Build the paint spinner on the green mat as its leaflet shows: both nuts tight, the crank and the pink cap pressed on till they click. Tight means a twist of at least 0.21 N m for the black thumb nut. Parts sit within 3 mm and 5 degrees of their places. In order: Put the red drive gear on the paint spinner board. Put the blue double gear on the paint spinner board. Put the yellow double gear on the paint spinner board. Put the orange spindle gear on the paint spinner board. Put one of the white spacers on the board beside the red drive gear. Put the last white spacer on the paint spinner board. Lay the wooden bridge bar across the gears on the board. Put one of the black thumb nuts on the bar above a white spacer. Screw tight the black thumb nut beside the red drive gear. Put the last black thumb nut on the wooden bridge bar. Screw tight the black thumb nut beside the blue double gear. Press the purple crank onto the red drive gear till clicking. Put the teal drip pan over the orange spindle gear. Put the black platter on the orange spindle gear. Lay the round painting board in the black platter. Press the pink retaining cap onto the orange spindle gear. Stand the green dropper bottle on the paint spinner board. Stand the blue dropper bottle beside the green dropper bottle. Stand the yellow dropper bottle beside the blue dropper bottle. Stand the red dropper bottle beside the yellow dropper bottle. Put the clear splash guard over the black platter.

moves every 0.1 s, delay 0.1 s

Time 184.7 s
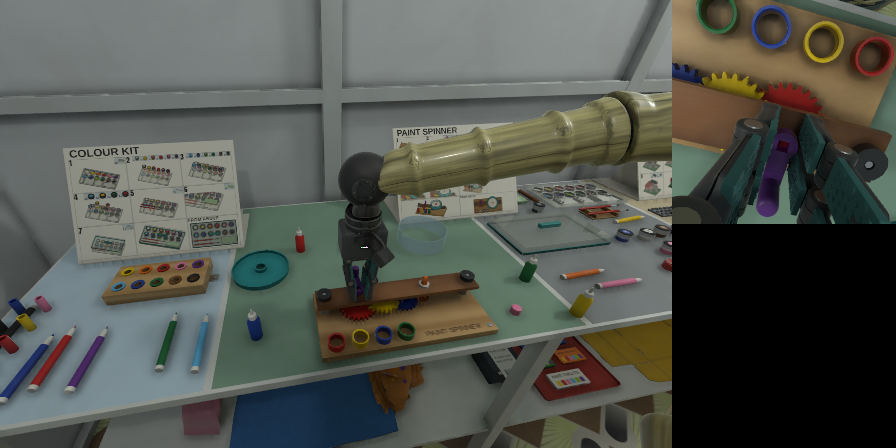C534 R509606360500600500401500486019e624520336

R500503500
R500505500
R500506500
R500506499
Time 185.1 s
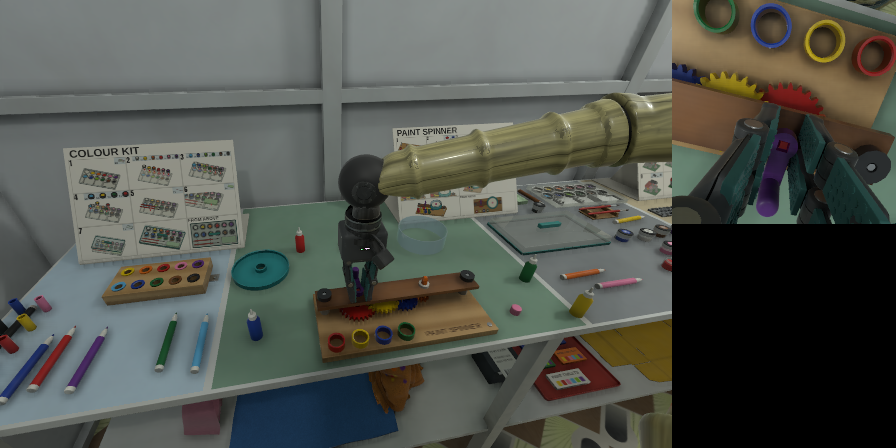C533 R509607360500600500401500486019e623520337

R500509500
R500511500e500507505
hold
hold
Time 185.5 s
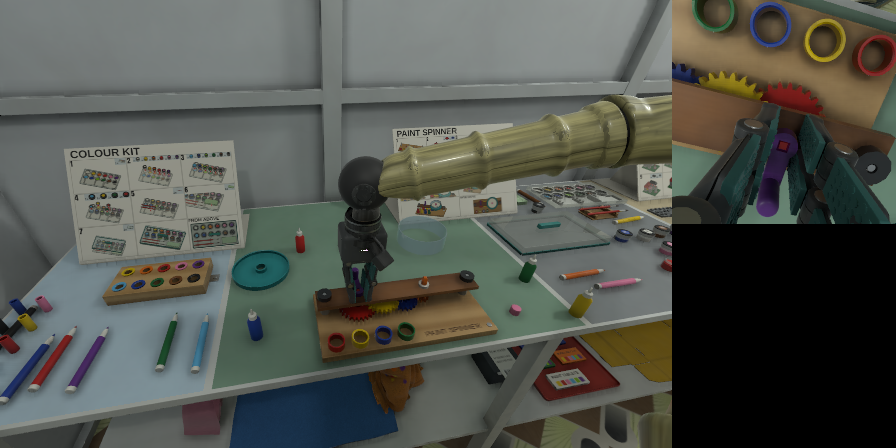C533 R509608360500600501401500486019e624521337

R500506499
R500502499
R500499500
R500496500
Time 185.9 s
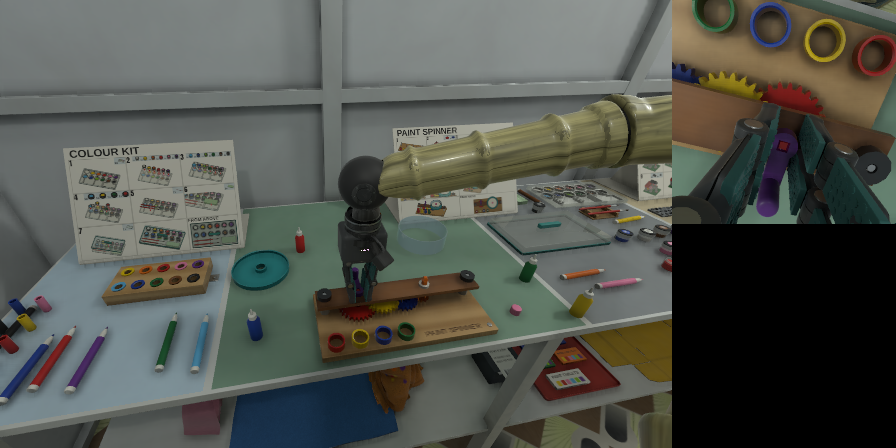C534 R509608360500600501401500486019e624521337

R500496499
hold
hold
R500499499500497500500
R500501499500494500521
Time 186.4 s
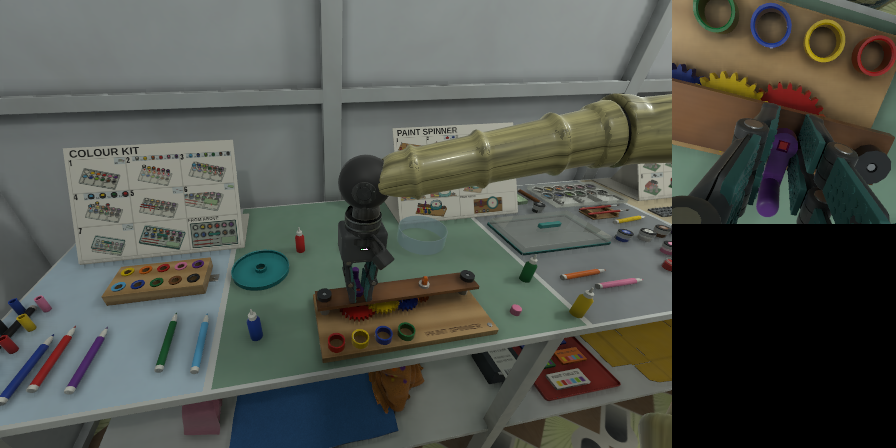C534 R509607360500600500401500485019e624521336

hold
hold
hold
hold
